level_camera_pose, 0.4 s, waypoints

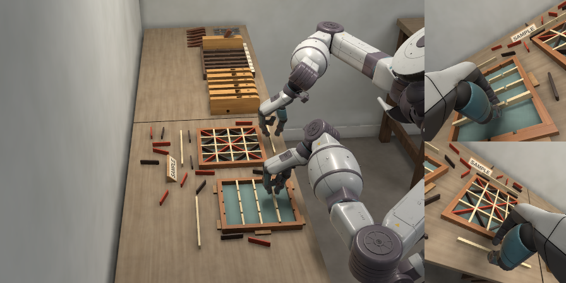R 214 1056 1645, 6 100 1, -99 6 8, 5, tips 22 40 153, 24 76 155, 9 54 93. L 186 1068 1312, -10 100 1, 97 9 22, 0, tips 21 -47 154, 25 -69 155, 9 -55 83. Base. Camera 1109, -1 55 83, 100 2 0
R553764661506600501401506508005t500500500i500500500m500500500 L547767578490600501597509522000t500500500i500500500m500500500 B500500500

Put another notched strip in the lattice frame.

Ri500501500 L546768578491599497597510523000t501494499i501506499m500501501
